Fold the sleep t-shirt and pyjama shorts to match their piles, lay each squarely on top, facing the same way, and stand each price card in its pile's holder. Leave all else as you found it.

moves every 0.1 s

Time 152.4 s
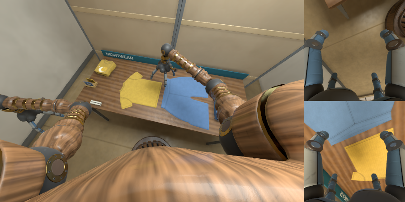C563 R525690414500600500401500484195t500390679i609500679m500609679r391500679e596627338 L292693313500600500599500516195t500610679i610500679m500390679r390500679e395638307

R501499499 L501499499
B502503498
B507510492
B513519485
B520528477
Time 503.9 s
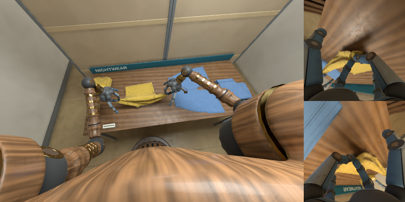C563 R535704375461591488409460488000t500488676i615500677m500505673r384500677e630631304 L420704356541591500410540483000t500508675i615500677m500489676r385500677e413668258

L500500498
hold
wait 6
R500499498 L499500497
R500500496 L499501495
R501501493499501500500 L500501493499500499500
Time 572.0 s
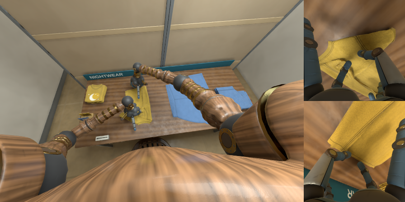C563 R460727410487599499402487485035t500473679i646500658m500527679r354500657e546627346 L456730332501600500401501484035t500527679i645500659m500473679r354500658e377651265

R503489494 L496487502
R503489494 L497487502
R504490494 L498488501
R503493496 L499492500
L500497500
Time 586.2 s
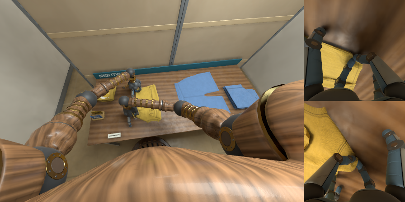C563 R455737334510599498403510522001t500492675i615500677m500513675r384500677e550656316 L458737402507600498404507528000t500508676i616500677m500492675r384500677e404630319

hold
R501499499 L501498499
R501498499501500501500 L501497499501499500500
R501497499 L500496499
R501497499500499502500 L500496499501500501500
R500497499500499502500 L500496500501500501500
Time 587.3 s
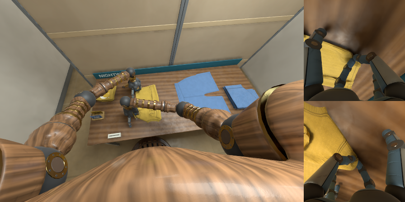C563 R454734334504600500402504519001t500492675i615500677m500513675r385500677e554657314 L457734404505600501403505525000t500508676i615500677m500492675r384500677e402630318

R500497496500497501500 L498499505500498500500
R499498495500497501500 L499498505500498500500
R499498494500496500500e499497505 L499498505500498499500
R499497493500496500500e498497505 L499498506500498499500
R498498493500497500500e498498503 L499498505
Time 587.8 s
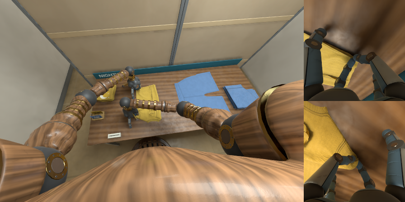C563 R454733331503600501401503513001t500492675i615500677m500514675r385500677e554656315 L456734408506600501402506521000t500508676i615500677m500492675r384500677e404629320

R499499493500498500500 L499499504501499500500
R499499494500498500500 L499499504501499500500
R499499495 L499499504500499500500
R500499495500499500500 L500499503500499500500
R500499496500499500500 L500499502
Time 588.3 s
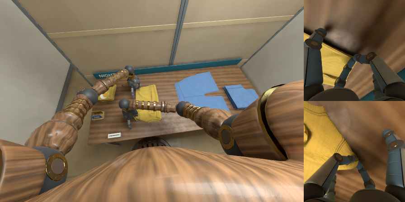C563 R453733328503600501401503510001t500492675i615500677m500514675r385500677e554657315 L455734410507600501402506520000t500508676i615500677m500492675r384500677e406628322

hold
hold
hold
hold
hold
R503497499500499500500 L501498500500499500500
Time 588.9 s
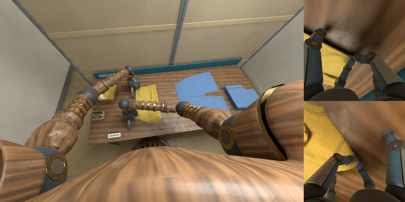C563 R453733328503600501400503509001t500492675i615500677m500514675r385500677e554657315 L455734411507600501402506519000t500508676i615500677m500492675r384500677e406628322

R505495499500498501500 L501497500
R506494499 L501496500500499500500
R507493499500499501500 L502496500500498500500
R507492499499498501500 L502496501500498500500
R508492500499498501500 L502496501500498500500
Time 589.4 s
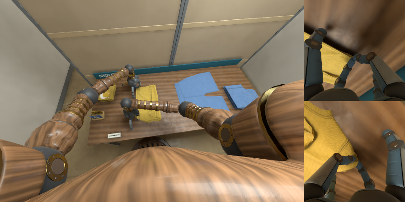C563 R456729328501600500400501505001t500492675i615500677m500514675r385500677e558657315 L456733412507600501402507516000t500508676i615500677m500492675r384500677e407627322

R510492500500497501500 L502495501500497500500
R512491500500497501500 L503495501500497500500
R514491500500497502500 L504495501500497501500
R516492501499497503500 L506495501500496501500
R519492502499497503500 L508494502500496501500
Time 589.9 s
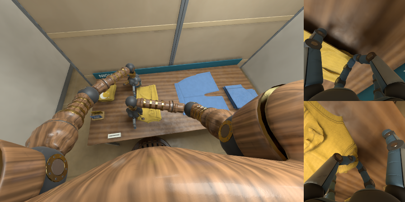C563 R463725329497600500400497500001t500492675i615500677m499514675r385500677e567657314 L458731413506600501401506509000t500508676i615500677m500492675r384500677e408626323

R521491503499497504500 L509494502499496501500
R522492503499496504500 L510495501499496501500
R524493503499496504500 L512495500500496501500
R525494503499496505500 L513495500500495501500
R525496503499496505500 L513496501500495502500
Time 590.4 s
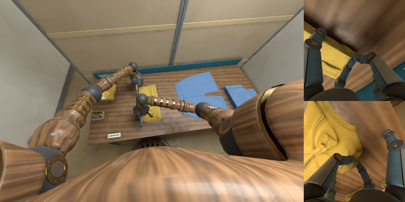C563 R475721331487599498401487492001t500493675i615500677m499514676r385500677e584654312 L463728414504600501400504500000t500508676i615500677m500492675r384500677e412625326

R526500503499497505500 L514498501500495502500
R526503504500497506500 L514500501500496503500e520493510
R525505503500497507500 L514501501499496503500
R524507502499497506500 L513501501499496503500
R522508502499498506500 L512503500500496503500
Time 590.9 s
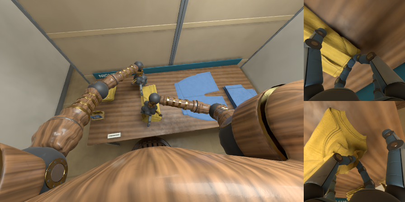C563 R488724333476597497404476487001t500493675i615500677m499514676r385500677e603649307 L471729415498600500400498492000t500508676i615500677m500492675r384500677e422622330

R520508503499498506500 L510503500500497503500
R518507502499498505500 L509503500500497503500
R516507502499499504500 L508503500500497503500
R514507501499500503500 L507503500500498502500
R513507501500500503500 L505503499500499502500
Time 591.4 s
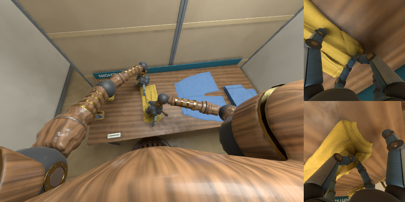C563 R497728334468594495407467486001t500493675i615500677m499514676r385500677e615644302 L475732416493600499401493487000t500508676i615500677m500492675r384500677e432621332

R510506501500500503500 L504503499501499502500
R509505500499500502500 L504502499501499502500
R508504501500500502500 L503502499500499502500
R506504500500500502500 L502501499500499501500
R506504499 L502501499500499501500
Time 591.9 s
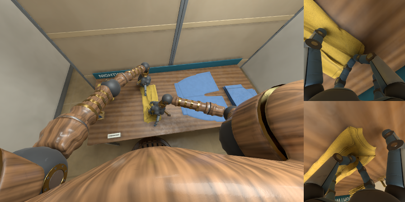C563 R502731335464593494408463486001t500493675i615500677m499514676r385500677e620642299 L477734416490600499402490485000t500508676i615500677m500492675r384500677e439620332

R505503500500500501500 L501501499500499501500
R502502500
hold
hold
hold
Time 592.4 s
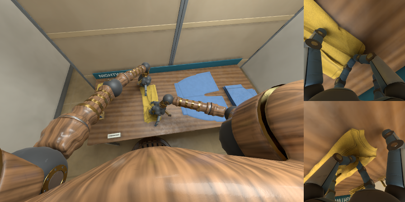C563 R503732335463593494408462486001t500493675i615500677m499514676r385500677e622641299 L478734417489599498402489485000t500508676i615500677m500492675r384500677e442620332

hold
hold
R499499498 L499498497
hold
L498498497
hold
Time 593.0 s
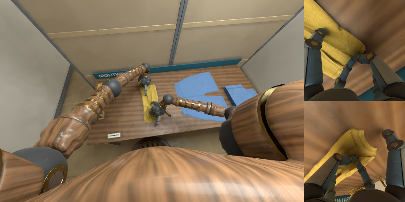C563 R503732335463593494408462486001t500493675i615500677m499514676r385500677e621641299 L478734416489599498402489485000t500508676i615500677m500492675r384500677e441620332

hold
hold
R499500499500500499500 L499499498500500499500
R499500499501500497500 L499499498500500498500
R500499499501500496500 L499499498501500498500
R500499499501500496500 L499498498501500498500
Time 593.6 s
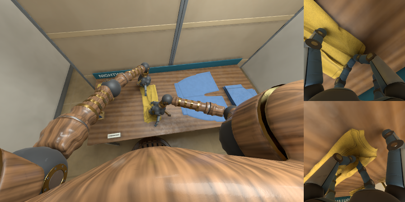C563 R503732335466594495407466485001t500493675i615500677m499514676r385500677e620642300 L478734416491600499402491485000t500508676i615500677m500492675r384500677e439621332

R500499499501500496500 L500499498500500498500
R500500498501500496500 L500499498500500497500t500480485m500529477
R500500499500500496500 L501498498501500497500t500481487m500527480
R500499499500500496500 L500498498501500498500t500482488m500525481
R500499499501500496500 L501499497500500498500t500488492i508500496m500518487r492500496
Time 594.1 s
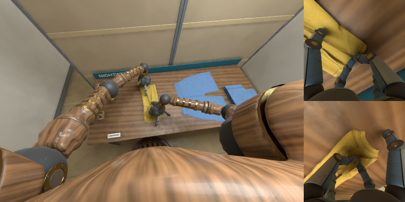C563 R504732335473596495405473485001t500493675i615500677m499514676r385500677e618642302 L479734416496600500401496485000t500509676i615500677m500492675r384500677e436622331

R500499499501500496500t500519487m501469477 L501499497500500498500t500500499i517500491m500503498r480500489
R500499499501500496500t500517488m501472479 L501498497501500497500t500509502i526500484m500491503r480500488
R501499499501500496500t500516489i501500500m501473481 L501498498t500509503i518500489m500490504r484500489
R501499499501500496500t500510493i508500496m501479487r492500496 L501498498500500498500t500512503i514500489m500485505r486500489
R501499499501500496500t500498500i517500491m501494497r481500490 L502498498500500497500t500505501i508500493m500493502
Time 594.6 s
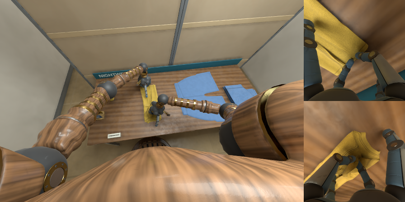C563 R505732335480598497403480485002t500492675i617500676m499514676r383500677e616643305 L480734416500600500401500485016t500518679i641500662m500483678r361500663e434623331

R501500499500500496500t500489503i522500487m501504502r477500486 L502498498501500497500t500505500i505500495m500494501
R501500499500500496500t500488503i521500486m501507503r479500486 L502498498501500498500t500502500m500498500
R501499499501500496500t500487504i515500489m501510504 L501498498500500498500t500505500m500495500
R501499500501500496500t500494501i509500492m501506502r491500493 L502497498500500498500t500503500
R502499500501500496500t500496500m500505500 L504497498501500498500
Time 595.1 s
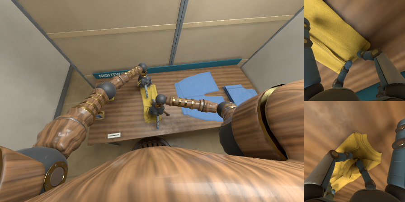C563 R506732335487599498402487485024t500477679i645500658m500521679r356500660e613643308 L481733416504600501401504485030t500525679i646500657m500476679r355500658e432624330

R502499499501500496500i501500499m500502500 L506498498t500501500m500498500
R502499499501500496500t500497500i505500496m500504500 L506498498500500499500t500501500
R502500500501500496500i505500496r498500498 L506497498
R504500500500500496500t500497500i503500497m500504500 L505496498500500499500
R507499500500500497500 L503496497
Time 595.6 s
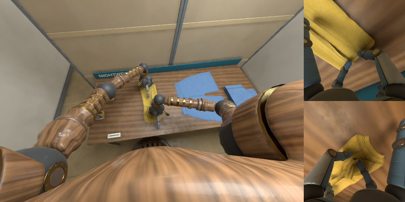C563 R508732336495600499401494485032t500474679i646500658m500526679r356500659e610643310 L485732416506600501401506485033t500526679i646500657m500474679r355500658e433624330

R509499501501500497500t500498500m500502500 L500496496500500499500
R511499501t500498500m500502500 L500496496t500501500m500499500
R511498501500500498500i503500497 L500495496500500499500
R510497500500500497500 L500494496
R507497499m500501500 L499494496501500499500
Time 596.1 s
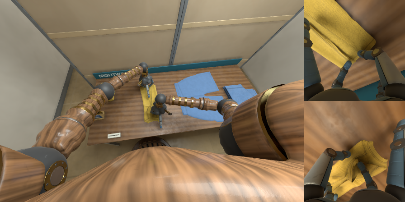C563 R514732337499600500401499485037t500471679i643500660m500529679r356500659e613641311 L486730415507600501401507485035t500527679i646500657m500473679r355500658e430624329

R504496498t500499500i504500496m500501500 L499493496e495497501
R503494497 L499493496500500499500e496496502
R503491497 L498492497
R503489497 L498492496500500499500
R503487497t500499500m500501500 L498490496
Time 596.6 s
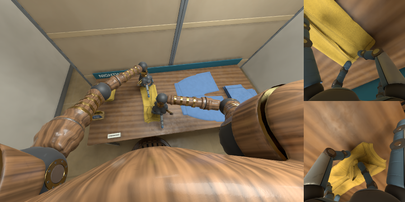C563 R516728336499600500401499485039t500470679i643500660m500529679r356500659e616639311 L486727413509600502402509485035t500527679i646500657m500473679r355500658e424624329

R502486497 L496491495500500499500
R501486497m500501500 L496491496
R500491498e500500499 L497494497
hold
hold
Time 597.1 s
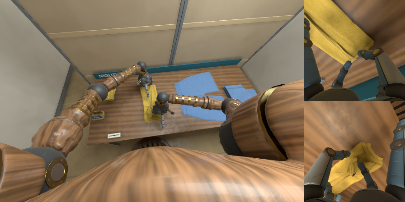C563 R517723335500600500401499485041t500470679i643500660m500530679r356500659e618638310 L485724412510600502402510485035t500527679i646500657m500473679r355500658e420625328

hold
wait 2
L499499499
hold
hold
R500498498500502500500 L497498498500500499500
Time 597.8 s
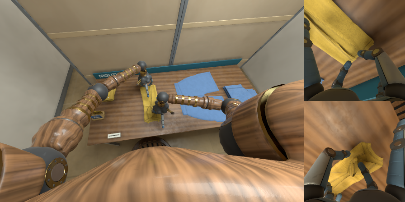C563 R517723335500600500401500485041t500470679i643500660m500530679r356500659e617638310 L485724412510600502402510485035t500527679i646500657m500473679r355500658e421625328

R500497497500504500500t500499500m500501500 L494497497
R500497496501505500500 L493496496
R500497495501505500500 L493495496
R500496495500506500500 L492495496500500499500
R500495495500507500500t500499500m500501500 L492495495
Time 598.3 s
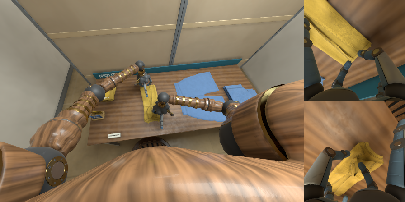C563 R518721334499600500400499496043t500469679i643500660m500531679r356500659e618639307 L481722411511599502402511485035t500527679i646500657m500473679r355500658e416626326

R500495494500508500500 L490495495
R500496493500509499500m500501500 L490494494500500499500
R500495493500510499500m500501500 L488493493
R500494493500511500500t500499500m500501500 L486493493500500499500
R499494492500512500500m500501500 L485492492500500498500
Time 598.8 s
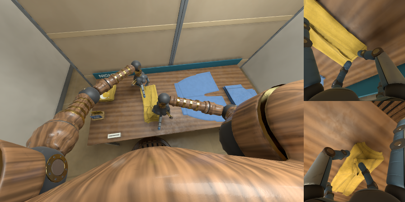C563 R518719330499600500401499515045t500467679i643500660m500533679r356500659e618642302 L475719408513599502402513485035t500527679i646500657m500473679r355500658e408627323

R499495491500513500500t500498500m500502500 L485492491
R499495492500514500500 L483493490500500499500e483501493
R498496492500515500500t500498500m500502500 L482493490500500498500e481501491
R497497493500516500500 L481492490e481502489
R497498493500517500500 L481493488500500498500e482503488
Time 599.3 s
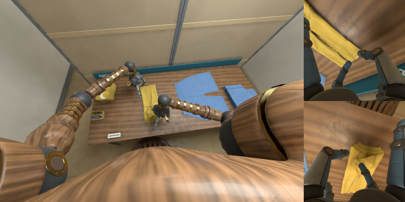C563 R517716327499600500410499543050t500465679i643500660m500535679r356500659e617647294 L466715403516599503402516485035t500527679i646500657m500473679r355500658e397629317

R496499493501517500500 L480494488500500498500
R495499493502517501500m500501500 L479494488500500497500
R494500492502517501500 L480494487500500497500
R495500493503517501500e492511481 L480494486500500497500
R494499493503517502500 L480495486500500496500
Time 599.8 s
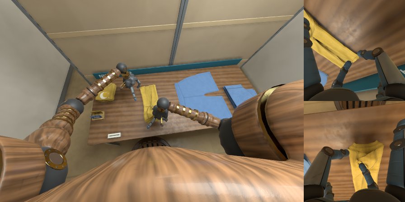C563 R515717324498600505429495570051t500465679i643500660m500536679r356500659e614653284 L455712397521598504404522485035t500527679i646500657m500473679r355500658e386632307

R494499493502517502500t500499500m500501500 L481495487500500496500
R494500493502516501500e494505496 L482496487500500497500
R494500494502515501500e497501504 L483496487500500497500
R493500494502514501500e496502501 L484497488500500497500
R494500494502513501500t500499500e496502500 L485497488500500498500
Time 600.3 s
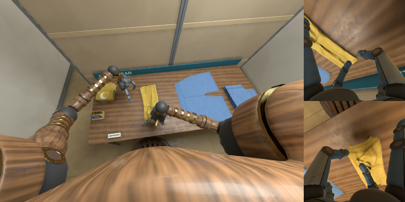C563 R511717321497600509454490588053t500464679i643500660m500536679r356500659e612656281 L446710390527596505405528485035t500527679i646500657m500473679r355500658e378636296

R494499494501512501500e496503500 L486497489500500498500
R495499494501511501500e497501503 L487498490500500498500
R495500495501510501500e498500505 L489498490500500498500
R495500496501509501500e498500505 L491498491500500498500
R495499496501508501500e497501504 L492499492500500498500
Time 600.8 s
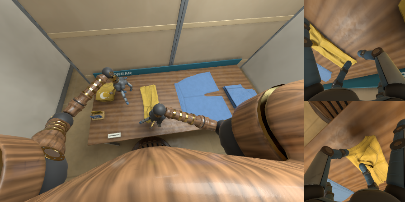C563 R508717319498599512472488595053t500463679i643500660m500536679r356500659e610656282 L439709386531595505406532485035t500527679i646500657m500473679r355500658e373638288

R496499497501507501500e498500505 L492499493
R497500497501506501500e499500506 L493499494500500499500
R498500497501505501500m500501500 L494499494
R498499497501505500500e497501502 L495499494500500499500
R498499497501504500500 L496498495
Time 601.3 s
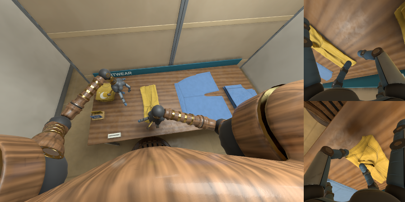C563 R507716318498599514483486598054t500463679i643500660m500537679r356500659e609656284 L436709383533594506407534485035t500527679i646500657m500473679r355500658e371639283

hold
R500500499500501500500 L500499498
hold
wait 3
L501499499
R502500499 L502500500
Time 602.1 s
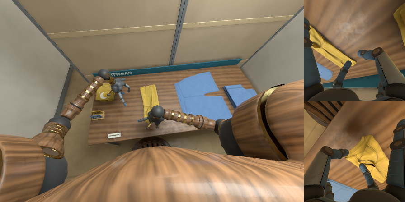C563 R506717318498599514485486598054t500463679i643500660m500537679r356500659e609656284 L435709382533594505407534485035t500527679i646500657m500473679r355500658e371639283

hold
L501499499
hold
hold
R499503503m500499500
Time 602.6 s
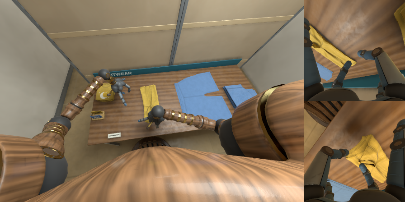C563 R507717318498599514485486598054t500463679i643500660m500537679r356500659e609656284 L436709382533594505407534485035t500527679i646500657m500473679r355500658e371639283

R497509507499500500500t500502500i503500497m500498500r498500498
R495515511t500504499i502500498m500493498r499500499
R494519514499500500500t500501500i503500497m500498500r498500498
R494522515498500500500t500504499i503500498m500494498r498500498
R494521515t500509497i499500501m500487495r502500501
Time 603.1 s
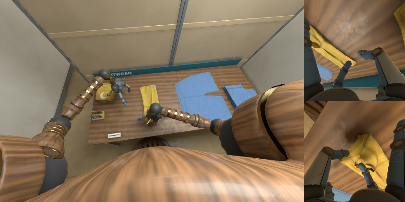C563 R504727325499599511485489598045t500467678i644500660m500532678r357500661e604659285 L436709382533594505407534485035t500527679i646500657m500473679r355500658e371639283

R496516512499500500500t500501500i503500497m500499500r497500497
R497510507t500504499i500500499m500494498r498500498
R499505503t500495502i502500498m500508503r495500496
Ri505500496r495500496
Ri503500497
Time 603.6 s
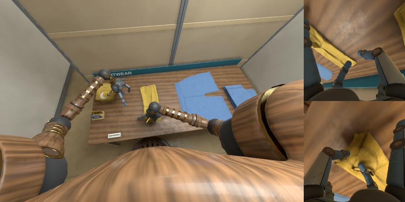C563 R502731328499600510485490598045t500467678i644500660m500532678r357500660e601660285 L436709382533594505407534485035t500527679i646500657m500473679r355500658e371639283

Rt500499501i504500496r496500497
hold
R500502500
R500505500e498502497
R501508499e498502496
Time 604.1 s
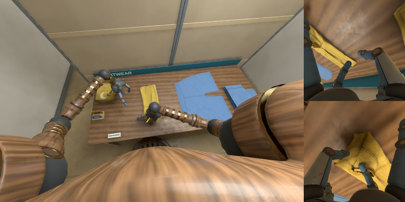C563 R502733328499599510485490598047t500467679i646500657m500533678r355500659e601660285 L436709382533594505407534485035t500527679i646500657m500473679r355500658e371639283

R501510499
R501509499
R500506499
R500503499
Rm500500501
hold
Rt500498501
hold
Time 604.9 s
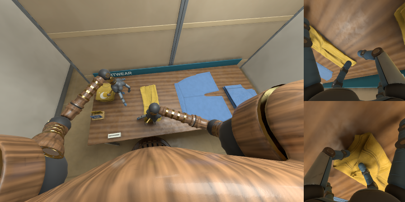C563 R502736328499599510485490598045t500468678i646500657m500533679r355500659e601660284 L436709382533594505407534485035t500527679i646500657m500473679r355500658e371639283

R501502500t500502500i499500501m500496499
R501503501499500500500t500508497i495500505m500488495r502500502
R500503501t500516492i493500506m500477488r505500504
R500502501t500522488i492500506m500468481r508500507
R500500501t500520488i492500506m500472482r509500507
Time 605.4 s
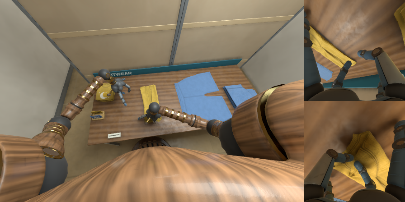C563 R502737329499600509485491598000t500488669i638500664m500506665r361500664e600661284 L436709382533594505407534485035t500527679i646500657m500473679r355500658e371639283

R500499501t500512494i492500506m500483490r508500506
R500499501501500500500t500506498i492500505m500493498r508500506
R500500501t500506498i492500505r508500505
R500500501t500508498i492500505m500493499r507500505
R501499501t500506500i492500505m500498503r504500503
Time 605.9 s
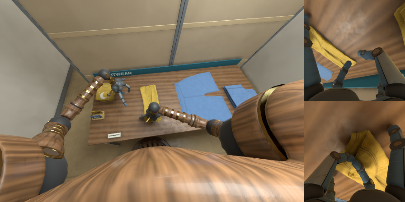C563 R502737330499600510485490598000t500489672i627500671m500503666r372500672e599661285 L436709382533594505407534485035t500527679i646500657m500473679r355500658e371639283

R501499501501500501500t500503502i496500502m500500504r499500500
R500500502t500497503i507500495m500507506r494500495
Rt500492504i516500489m500514509r490500493
R500500501t500492503i520500486m500517509r483500487
R500500501501500500500t500494503i515500489m500512507r488500491
